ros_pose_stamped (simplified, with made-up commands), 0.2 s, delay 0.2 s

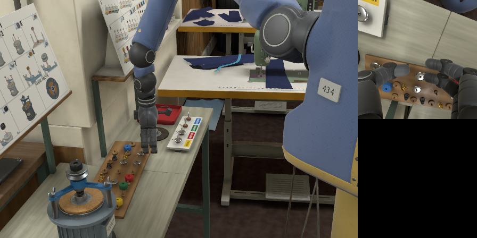R 203 -741 71, -1 0 -100, 62 78 -1, 27, tips 0 -26 158, 15 24 160, -15 24 160. Base. Camera 1063 538 936, -55 -71 -44, -78 63 -4
pose: {position: {x: 0.2029, y: -0.7405, z: 0.0710}, orientation: {x: -0.328, y: -0.945, z: 0.002, w: 0.005}}
gripper: {position: 0.0274}
thumb: {thumb_x: 0.0000, thumb_y: -0.0260, thumb_z: 0.1583}
index: {index_x: 0.0152, index_y: 0.0244, index_z: 0.1605}
middle: {middle_x: -0.0152, middle_y: 0.0236, middle_z: 0.1599}
base: {forward: 0.0000, left: 0.0000, turn_left: 0.000}

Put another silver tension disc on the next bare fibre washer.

pose: {position: {x: 0.3066, y: -0.7167, z: 0.0648}, orientation: {x: -0.457, y: -0.890, z: 0.003, w: 0.002}}
gripper: {position: 0.0278}
thumb: {thumb_x: 0.0000, thumb_y: -0.0259, thumb_z: 0.1583}
index: {index_x: 0.0152, index_y: 0.0242, index_z: 0.1604}
middle: {middle_x: -0.0152, middle_y: 0.0239, middle_z: 0.1599}
